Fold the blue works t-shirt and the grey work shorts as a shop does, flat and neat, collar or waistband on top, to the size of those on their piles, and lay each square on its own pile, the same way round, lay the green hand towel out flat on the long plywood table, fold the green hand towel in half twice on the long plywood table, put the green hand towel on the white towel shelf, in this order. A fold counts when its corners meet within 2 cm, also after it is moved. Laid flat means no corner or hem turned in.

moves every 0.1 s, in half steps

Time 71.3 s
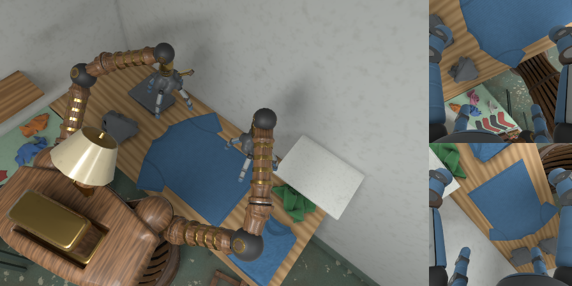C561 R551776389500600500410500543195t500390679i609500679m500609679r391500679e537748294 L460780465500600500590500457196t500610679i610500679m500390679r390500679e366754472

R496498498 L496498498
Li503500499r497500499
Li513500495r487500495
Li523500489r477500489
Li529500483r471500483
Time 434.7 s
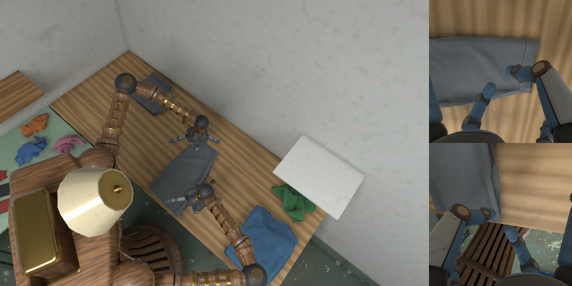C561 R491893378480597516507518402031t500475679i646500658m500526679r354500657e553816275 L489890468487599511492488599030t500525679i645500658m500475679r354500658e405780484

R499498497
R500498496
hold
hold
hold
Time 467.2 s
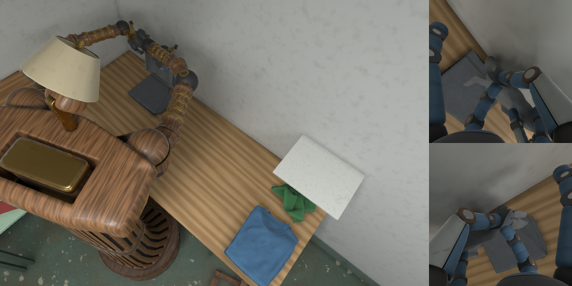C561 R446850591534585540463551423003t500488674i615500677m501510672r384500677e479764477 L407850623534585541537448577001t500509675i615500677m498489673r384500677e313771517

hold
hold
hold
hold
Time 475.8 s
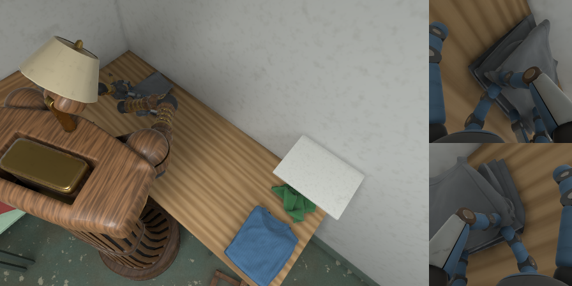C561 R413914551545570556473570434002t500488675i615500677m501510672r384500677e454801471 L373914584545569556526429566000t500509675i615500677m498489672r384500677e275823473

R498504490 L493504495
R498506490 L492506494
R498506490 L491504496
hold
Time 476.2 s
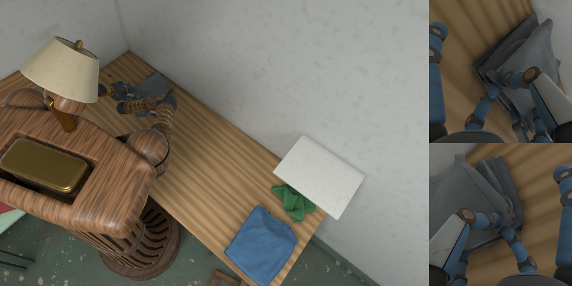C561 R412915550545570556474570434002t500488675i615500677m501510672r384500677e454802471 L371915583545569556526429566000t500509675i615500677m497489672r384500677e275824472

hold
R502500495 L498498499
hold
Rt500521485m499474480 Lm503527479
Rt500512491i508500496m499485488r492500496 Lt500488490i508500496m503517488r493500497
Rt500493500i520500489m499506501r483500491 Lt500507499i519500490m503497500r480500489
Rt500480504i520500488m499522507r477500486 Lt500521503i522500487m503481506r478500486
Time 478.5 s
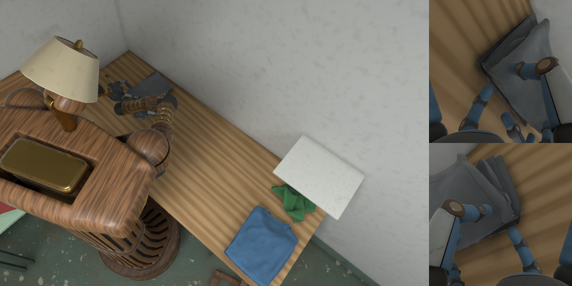C561 R409910546545570556474570434048t500467679i646500657m500534679r354500657e455800472 L368910579545570556526430566045t500532679i646500657m500468679r354500657e269823468

R495426463485504515500 L465426489486504516500
R513420471482506521500 L471418507481506522500
R529422480480508522500 L480420520479508523500
R542428490479508523500 L491424531477508523500
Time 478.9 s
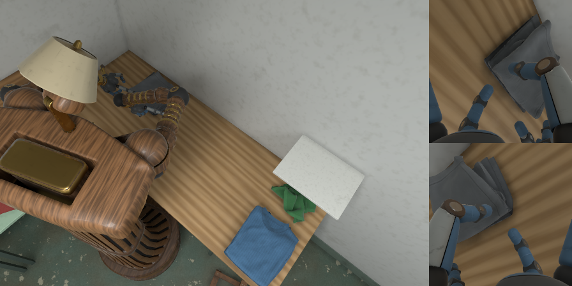C561 R410894539536582545462557427048t500467679i646500657m500534679r354500657e472789474 L360895579536582545538443573045t500532679i646500657m500468679r354500657e264799481

R548436495479508523500 L498432539479508523500
R545448498483508519500 L504444535483508519500e552416575
R537460501487506514500 L506456527487506514500
R526474500491504511500 L503470519491504511500
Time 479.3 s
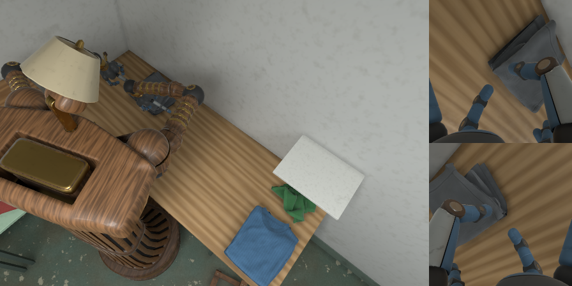C561 R419883538526591533451541423048t500467679i646500657m500534679r354500657e488782471 L360884587526591532549459577045t500532679i646500657m500468679r354500657e271780496

R515484500493502506500 L502482510495502507500
R507492499 L503490503
R503496497 L500494500499500502500
hold
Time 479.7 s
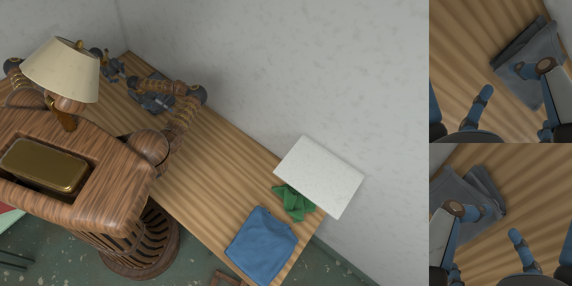C561 R421881539524593529450538422048t500467679i646500657m500534679r354500657e491781470 L360881588523593529551463578045t500532679i646500657m500468679r354500657e274777498

L503498497500500500500
hold
R505502502502502501500 L507500499501500498500
R508504508 L514502504501502498500
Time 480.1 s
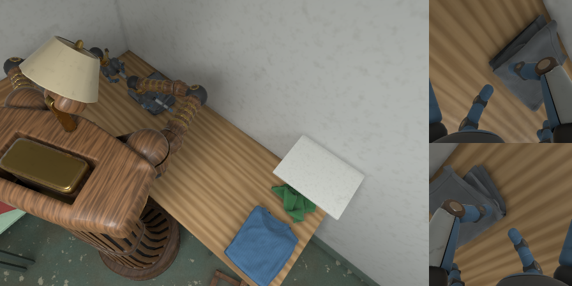C561 R422882539524592530449538423048t500467679i646500657m500534679r354500657e491782470 L360882589524593529551462578045t500532679i646500657m500468679r354500657e274778499

R512508518504504502500 L527506514502504496500
R518514530505504502500 L538508523503504493500
R525520542507506505500e496510498 L551512533504504491500
R530522550511508505500 L562516538507506490500
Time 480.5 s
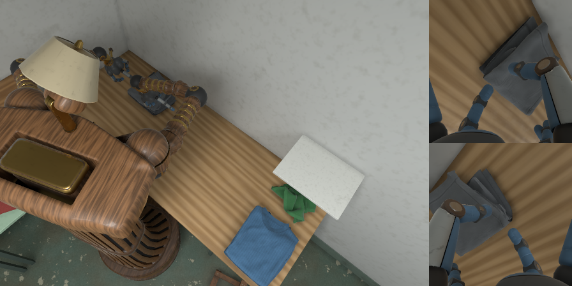C561 R425885546523592532446539426048t500467679i646500657m500534679r354500657e491783470 L368884594529591530551459575045t500532679i646500657m500468679r354500657e281782502

R531524553511508505500 L567518542507506488500
R529526552511506505500 L565518542506506487500
R529526552511504505500 L564516543505504489500
R531524553510502502500 L564516543506500492500
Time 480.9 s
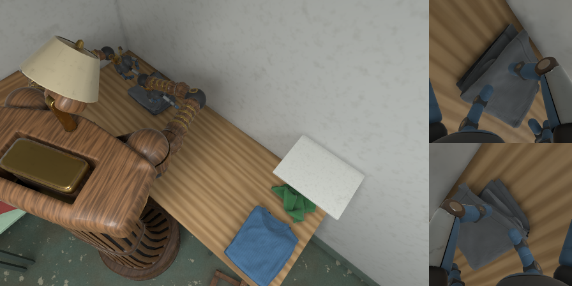C561 R431891559522590537440542432048t500467679i646500657m500534679r354500657e490788469 L383889605538587531551452572045t500532679i646500657m500468679r354500657e294790506

R531524553508500501500 L566516544506498492500
R531526555507500503500 L566518544504498491500
R531526555509500504500 L565518546504498491500
R531526553510500502500 L563516545505498493500
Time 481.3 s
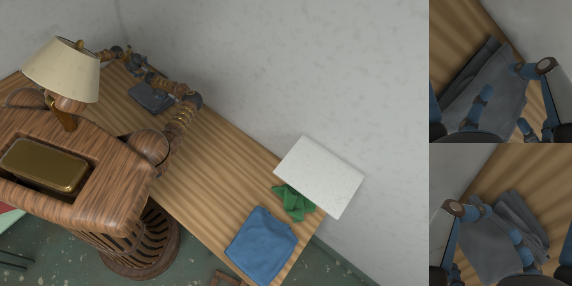C561 R438898572520589541439544434048t500467679i646500657m500534679r354500657e485792469 L397893616544584533547447571045t500532679i646500657m500468679r354500657e312797510

R525520544508498501500 L554514537505498493500
R518514534506498501500 L541510527
R513508521506500501500 L526506516503498497500
R507504510 L516500507
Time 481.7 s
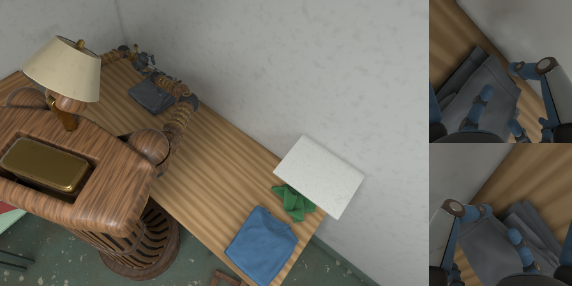C561 R443902581519587545439547436048t500467679i646500657m500534679r354500657e481795469 L407896623547581534544445571045t500532679i646500657m500468679r354500657e328801511

L507498499503500499500
R501498498
hold
hold
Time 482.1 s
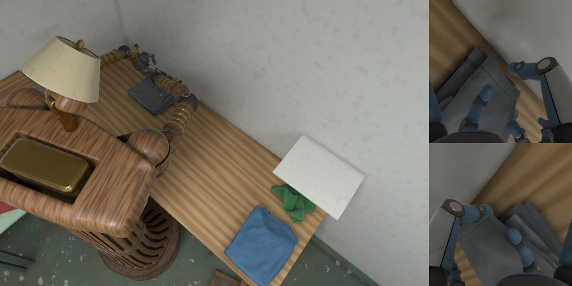C561 R443902582519587546439547436048t500467679i646500657m500534679r354500657e480796469 L408897624547581535544444570045t500532679i646500657m500468679r354500657e330802511

hold
hold
R500496496 L501494494
L501492494
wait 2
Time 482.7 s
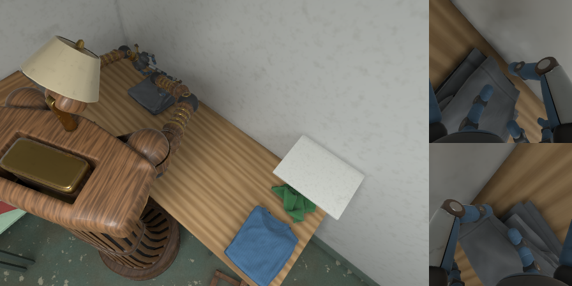C561 R443902582519587546439547436048t500467679i646500657m500534679r354500657e480796469 L408896624547581535544444570045t500532679i646500657m500468679r354500657e330801511

hold
L501494494
R502496496
Re492504503 Le513508501
Re496508505 Le510510502
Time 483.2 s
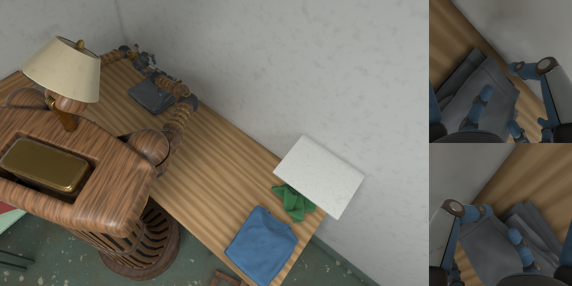C561 R443902582519587546439547436048t500467679i646500657m500534679r354500657e481796470 L408896624547581535544444570045t500532679i646500657m500468679r354500657e329802511

Re497512503 Le507512503
Re497512503 Le507512503
Re498514504 Le505514504
Re501516503 Le502514505
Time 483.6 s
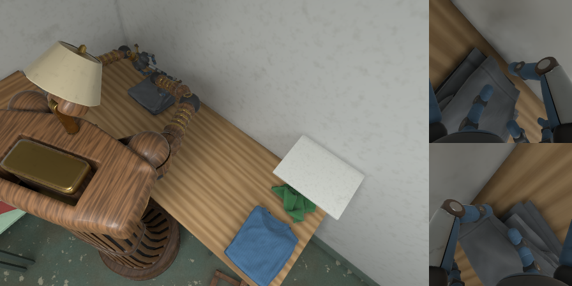C561 R443902582519587546439547436048t500467679i646500657m500534679r354500657e483797470 L408896624547581535544444570045t500532679i646500657m500468679r354500657e326804512

Re503518503 L500494496e502516505
R502496496e503518503 Le502518505
Re503520503 Le502520505
Re503522503 Le500522504
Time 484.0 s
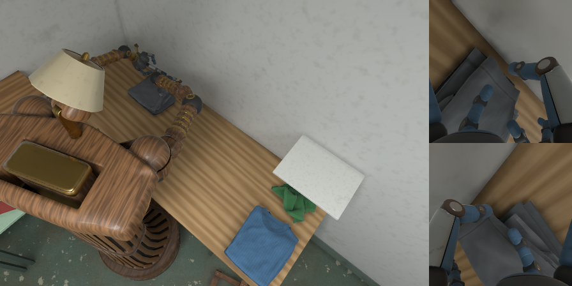C561 R443902582519587546439547436048t500467679i646500657m500534679r354500657e486800470 L408896624547581535544444570045t500532679i646500657m500468679r354500657e322806513

Re503522503 Le499522506
Re503522503 Le499522506
Re503522503 Le500524504
Re503524503 Le502524505
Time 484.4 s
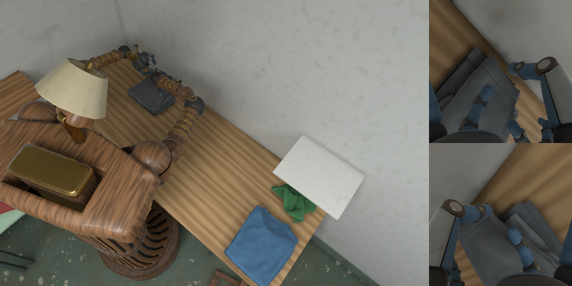C561 R443902582519587546439547436048t500467679i646500657m500534679r354500657e489804471 L408896624547581535544444570045t500532679i646500657m500468679r354500657e318810514

Re501524503 Le502524505
Re500522504 L502496495e502524505
Re501524503 Le502524505
Re501524503 Le505526504
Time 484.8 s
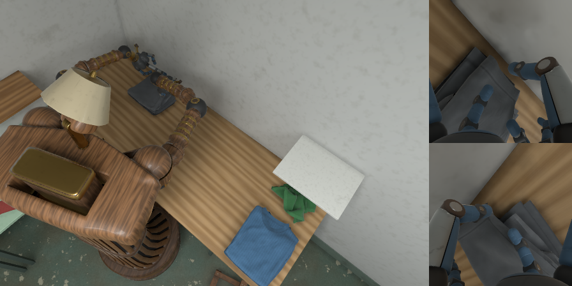C561 R443902582519587546439547436048t500467679i646500657m500534679r354500657e492808471 L408896624547581535544444570045t500532679i646500657m500468679r354500657e315814515

Re501522503 Le505524504
Re498524504 Le505524504
Re498524504 Le505524504
Re498524504 Le507524505
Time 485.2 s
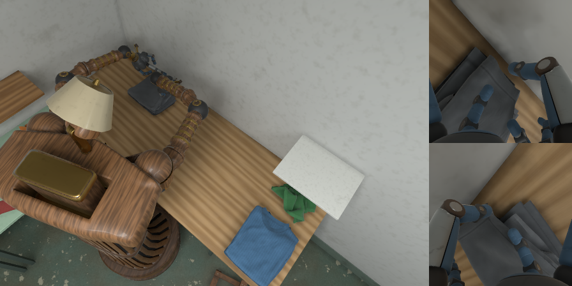C561 R443902582519587546439547436048t500467679i646500657m500534679r354500657e494812471 L408896624547581535544444570045t500532679i646500657m500468679r354500657e313818516

Re498526504 Le507526505
Re498524504 Le507526505
Re497522503 Le507524503
Re497520503 Le510520502
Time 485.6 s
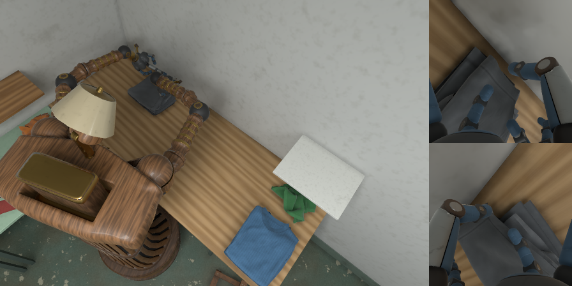C561 R443902582519587546439547436048t500467679i646500657m500534679r354500657e495816471 L408896624547581535544444570045t500532679i646500657m500468679r354500657e311822516

R501498498e495516502 Le510518502
Re494516504 L500500496e512518503
Re495516502 Le512516503
R502500496e495514502 Le512512503
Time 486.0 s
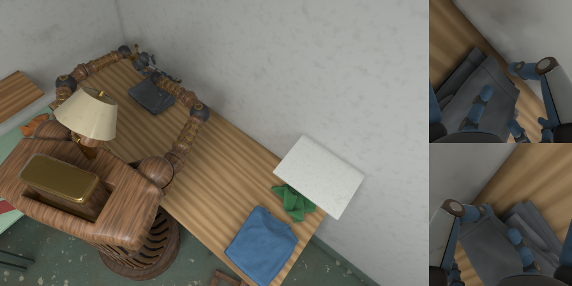C561 R443902582519587546439547436048t500467679i646500657m500534679r354500657e496818471 L407896624547581535544444570045t500532679i646500657m500468679r354500657e310824516

Re494510504 Le514512504
hold
hold
hold
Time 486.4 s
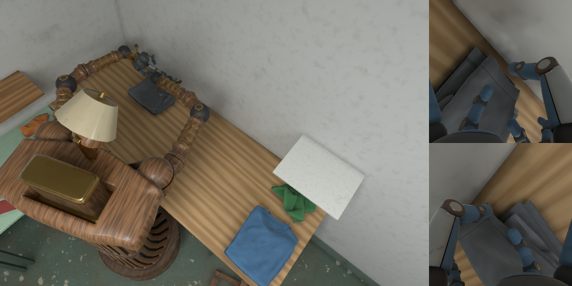C561 R443902582519587546439547436048t500467679i646500657m500534679r354500657e496819471 L408896624547581535544444570045t500532679i646500657m500468679r354500657e310825516

hold
R501502498 L503502497
R501506498 L503508499
R501514498 L503516499
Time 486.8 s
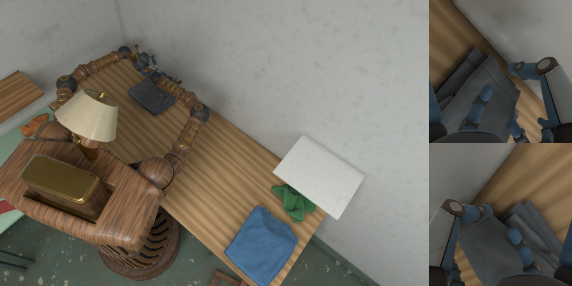C561 R443903582519587546439547436048t500467679i646500657m500534679r354500657e495819471 L408898624547581535544444570045t500532679i646500657m500468679r354500657e311826517

R501520498 L504524500
R500528500 L505534502
R500534500 L507542505
R500538500 L507544503
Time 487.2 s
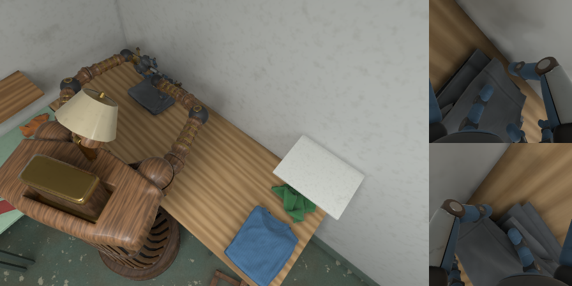C561 R443910583519587545439547436048t500467679i646500657m500534679r354500657e494823471 L409906625547581535544444570045t500532679i646500657m500468679r354500657e314830517

R499534502 L507544503
R498530499 L505534504
R501522498 L504526500500498500500
R501514498 L503516499
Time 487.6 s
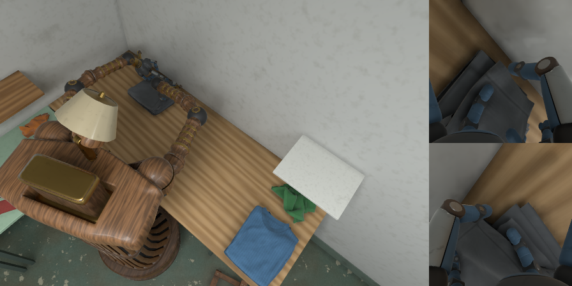C561 R442916583519587546439547436045t500467679i646500657m499531677r354500657e492827472 L410914626547581535544444571044t500532679i646500657m500468678r354500657e318835517

R503512499m501503502 L503510499
hold
Rm501507503 Lm500499501
Rm501508504
Rm501509504 Lm500498502
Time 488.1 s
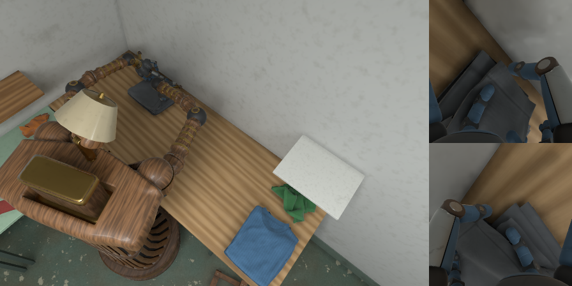C561 R442916583519587545439546436043t500467679i646500657m499529676r354500657e492827472 L410915626547581535544444571043t500532679i646500657m500470678r354500657e319836517

Rm501510505
R505506498m502511505 L501500498
R508504497m502512505 L500500500
R510504493m502513505 L497500503m500497502
R513502490500500500500m503513505 L493500506
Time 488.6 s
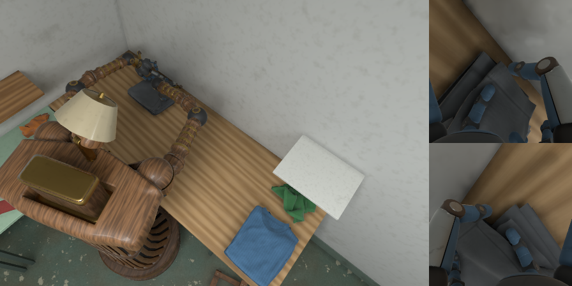C561 R443916583519587545439546436045t500467679i646500657m497531678r354500657e493827472 L409915627547581535544444571043t500532679i646500657m498470679r354500657e320836517

R517504486m504513505 L488500508m502496501
R519504482m506513505 L485500509
R519506482m507513505 L485500509m505496501
R518506484m509513504 L488498508m505496502
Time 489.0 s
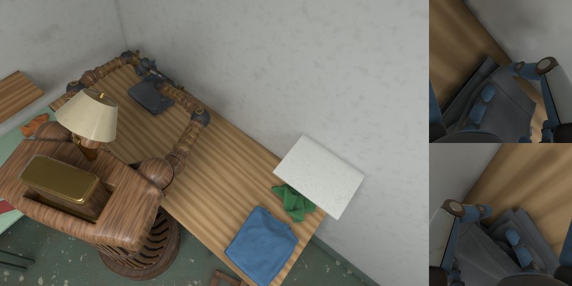C561 R446915580518587546438546436046t500467679i646500657m495532679r354500657e497827470 L406915630547581535543444571043t500532679i646500657m497469679r354500657e320836517

R515508487m510514504 L491498505m506495502
R511508490m511514504
Rm512514504 L498500499
Rm512514504 L498500499m506495501
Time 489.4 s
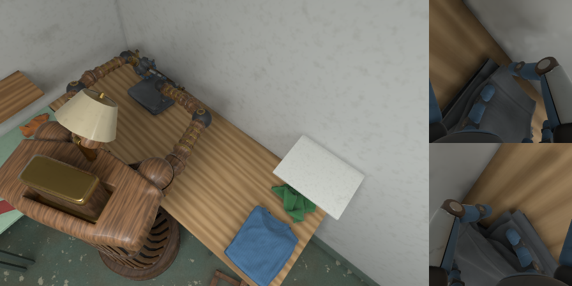C561 R447915579518587546438546436046t500467679i646500657m497532678r354500657e499827469 L405914630547581535543444571044t500532679i646500657m499469679r354500657e320836517

Rm512515504
Rm512515504 Lm506495501
Rm512515504
R507506494m512515504 Lm506495502
R507500494m512516505 L498492499
R505490493 L498482499
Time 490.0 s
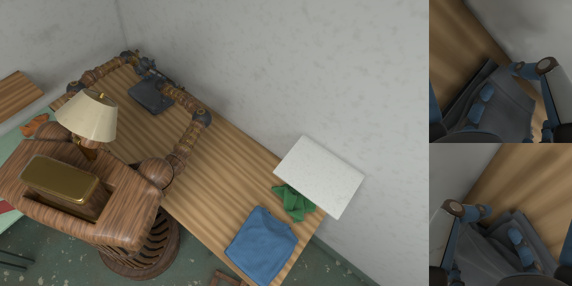C561 R447915579518587545438546436048t500467679i646500657m502534679r354500657e499826469 L405914630547581535543444571045t500532679i646500657m501468679r354500657e320836517

R503472493501500498500 L496464498
R503452488m506511503 L496446494
R500430480495500498500m500504501 L487428485498502505500m497502499
R498418471487500499500m492491497 L473420477494502513500m495504499
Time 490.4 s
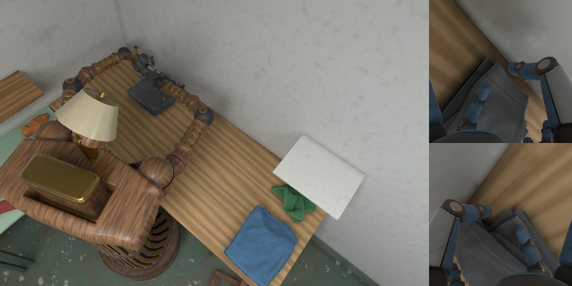C561 R447906577519588544439546436061t500466679i646500657m510547683r354500657e501821468 L403904630546582534545446571048t500532679i646500657m504464680r354500657e316830517

R495418461487498499500m491488496 L462422468494502515500
R495426452487498499500m493489497 L454430460491502516500
R494440454487500499500 L456444461492502514500
R497454462487500499500 L462458468493502510500
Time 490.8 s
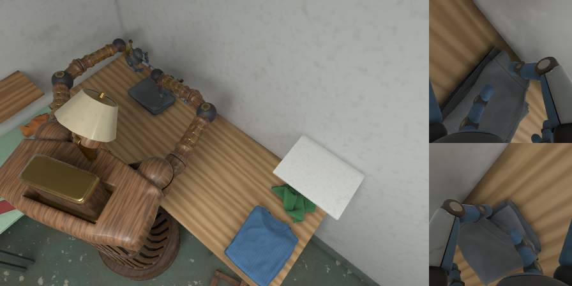C561 R446890568519591537440541431049t500466679i646500657m500535679r354500657e504811467 L394889622537588530551454573045t500532679i646500657m500468679r354500657e307817516

R499470473491500500500 L473474477495502507500
R499482482 L485482485498502505500
R500492489497500501500 L495490491
R502494495
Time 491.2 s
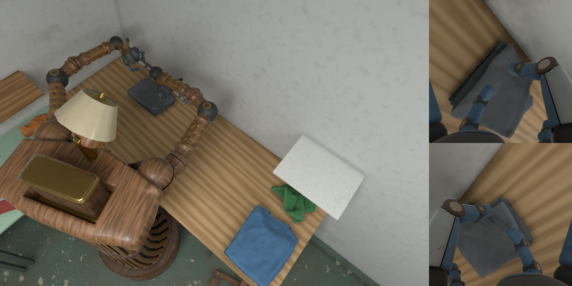C561 R446886564519592533440538429048t500466679i646500657m500534679r354500657e505808467 L389885619534590528553458573044t500532679i646500657m500468679r354500657e303813515

hold
R501498498
hold
hold
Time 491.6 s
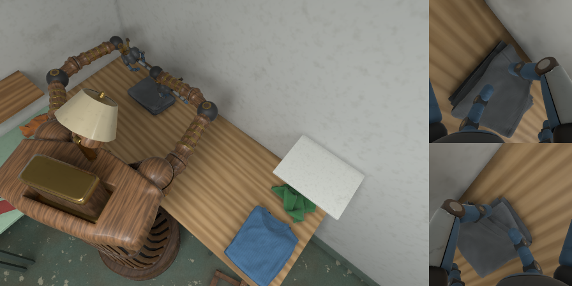C561 R446885564519593532440537429048t500466679i646500657m500534679r354500657e505808467 L389886619533590527553458573044t500532679i646500657m500468679r354500657e303813515

L501498498
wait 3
R504498491 L505498493500502500500
R508496482500498500500 L510496487499504502500
R516494468497496501500 L519492478497508501500
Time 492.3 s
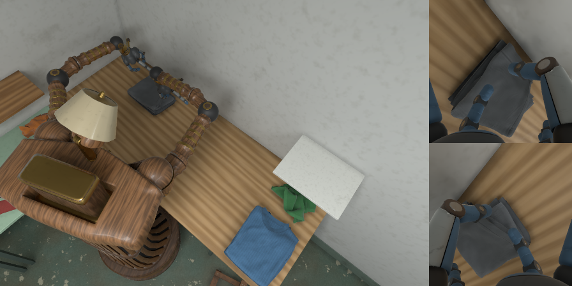C561 R446885562519593533440537429048t500466679i646500657m500534679r354500657e507808466 L390886618534590526555458573044t500532679i646500657m500468679r354500657e304813515

R523492453497496503500 L526490470497514501500
R532490438496496505500 L536490459497518503500
R537488425493494506500 L543488451496520505500
R542488420493492506500 L546488450496522505500
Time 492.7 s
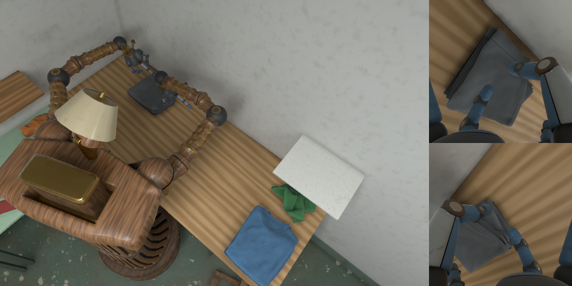C561 R453883550515594530442533426048t500466679i646500657m500534679r354500657e519806458 L398884610535592520564461566044t500532679i646500657m500468679r354500657e305811516

R540490419493492506500 L547488448497524503500
R539492421491494505500 L544488449497524503500
R539492421491494505500 L541490450496522505500
R537492420491492505500 L544490449496522505500
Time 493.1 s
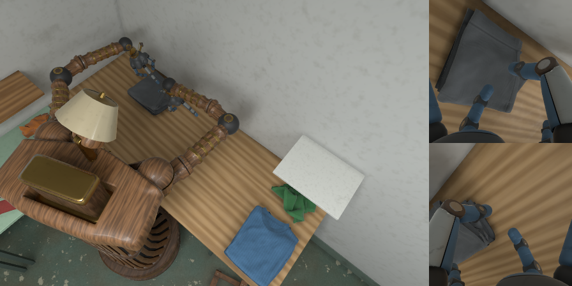C561 R461882532510596527445528421048t500466679i646500657m500534679r354500657e533805445 L408882599535593511576465554044t500532679i646500657m500468679r354500657e309810517

R538492418491492505500 L544490449495522502500
R540492419493494506500 L540492448497524501500
R540494419493494506500 L539494447499526497500
R537494420491492505500 L539494447501526494500
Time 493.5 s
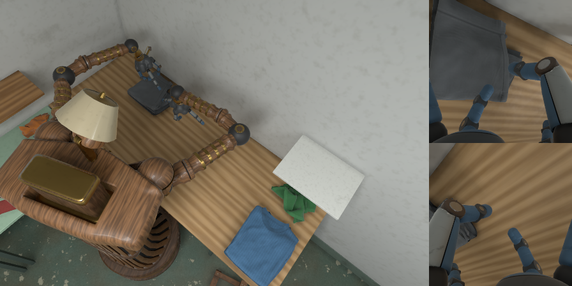C561 R470880515505597523449522417048t500466679i646500657m500534679r354500657e545804430 L417880588536593503585466540044t500532679i646500657m500468679r354500657e312810518

R535496419491492505500 L537496446503526493500
R537498420493494506500 L534498447504526491500
R538498418493494506500 L532500446505526489500
R537498420492492503500 L533500445505526489500
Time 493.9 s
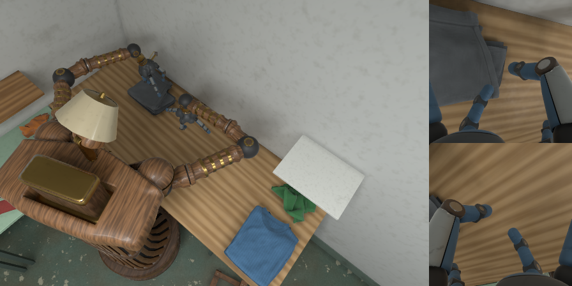C561 R479880497500598519453517413048t500466679i646500657m500534679r354500657e555804413 L426880576542591498589460521044t500532679i646500657m500468679r354500657e310813517

R535498419492492503500 L532500446504526491500
R535500419493492506500 L532502446502526490500
R535500419493492506500 L533502445503528488500
R535500421494494504500 L530502446505528489500
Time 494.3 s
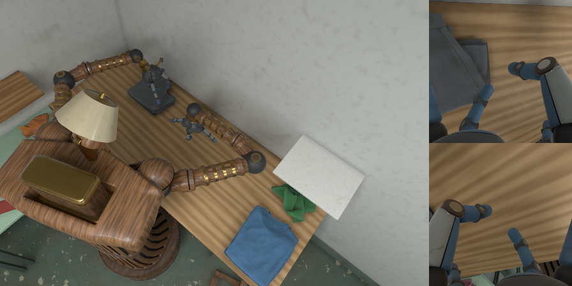C561 R487880479496599514458511410048t500466679i646500657m500534679r354500657e561805393 L434881564547588492588452500044t500532679i646500657m500468679r354500657e310818517

R535502421492494503500 L529502445504526491500
R535502419491492505500 L529502445502526490500
R535500421494492504500 L530504447502526490500
R527500433494494504500 L525504454503522493500
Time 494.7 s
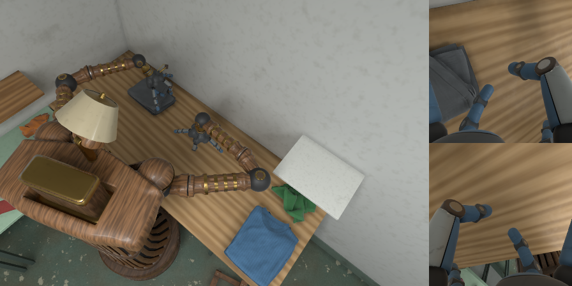C561 R495880462492599510463506407048t500466679i646500657m500534679r354500657e564806372 L441881552551584485582447481044t500532679i646500657m500468679r354500657e311823517

R521500448495496502500 L518500464503516493500
R514500467 L510500476501512494500
R506500481497498501500 L504502486
R501500492 L501500494500502500500
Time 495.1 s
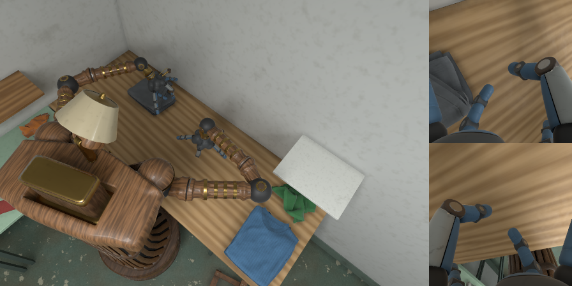C561 R499880454490599507466504406048t500466679i646500657m500534679r354500657e564806362 L444882547553583481578444473044t500532679i646500657m500468679r354500657e312826517

L499498497
hold
hold
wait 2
R496498498 L496500500
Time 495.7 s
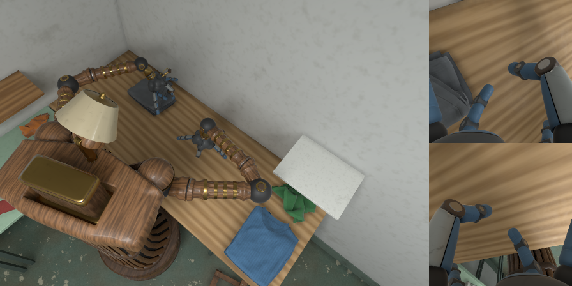C561 R499881453490599507466503406048t500466679i646500657m500534679r354500657e564806361 L445882546552583481578444473044t500532679i646500657m500468679r354500657e312826517

R496498500
L496498500
hold
L496498498
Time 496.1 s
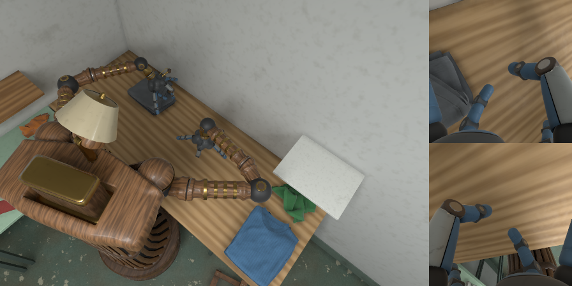C561 R499881454490599507466503406048t500466679i646500657m500534679r354500657e564806362 L444882547552583481578444473044t500532679i646500657m500468679r354500657e312826517

hold
R496498498 B499498498
B497491489
B493480476
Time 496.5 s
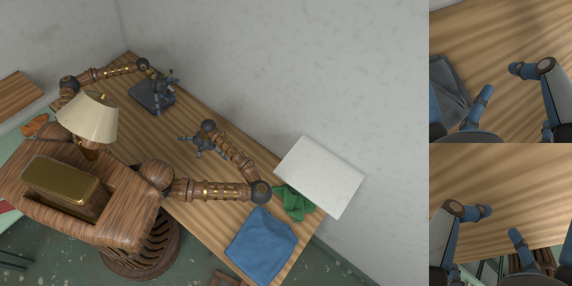C561 R502880450491599507464503407048t500466679i646500657m500534679r354500657e565806359 L449882544553583480577444471044t500532679i646500657m500468679r354500657e315826517

B488469462
B484459451
B481452442
B479447436
